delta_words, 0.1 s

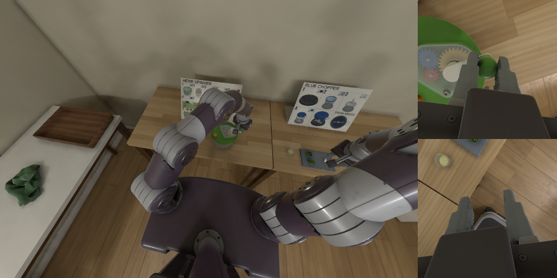R 541 556 227, 29 94 19, 55 0 -84, 40. L 197 699 486, 15 97 17, 74 0 -67, 24. Base. Camera 871, 0 86 51, 100 0 0

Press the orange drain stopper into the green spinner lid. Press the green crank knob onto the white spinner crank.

L down 5 close 24
